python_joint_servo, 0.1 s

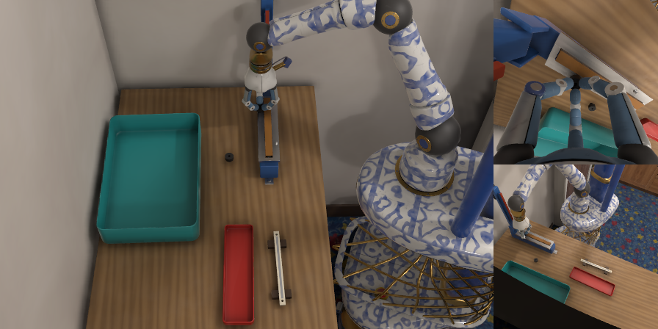R joints 32 32 41 92 -22 65 -99, 545 -24 96, 1 0 -100, -40 92 0, 11, tips 0 -13 144, 11 8 145, -12 6 145. Torso joints 399. Camera 159 1132 1448, 21 -56 -80, -94 -33 -2
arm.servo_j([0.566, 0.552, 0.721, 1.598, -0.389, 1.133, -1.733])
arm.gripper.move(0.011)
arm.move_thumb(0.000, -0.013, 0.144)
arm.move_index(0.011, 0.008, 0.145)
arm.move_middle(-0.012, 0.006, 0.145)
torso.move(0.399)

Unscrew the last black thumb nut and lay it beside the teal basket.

arm.servo_j([0.571, 0.561, 0.727, 1.602, -0.400, 1.127, -1.776])
arm.gripper.move(0.000)
arm.move_thumb(0.000, -0.005, 0.140)
arm.move_index(-0.002, -0.001, 0.136)
arm.move_middle(0.002, -0.001, 0.136)
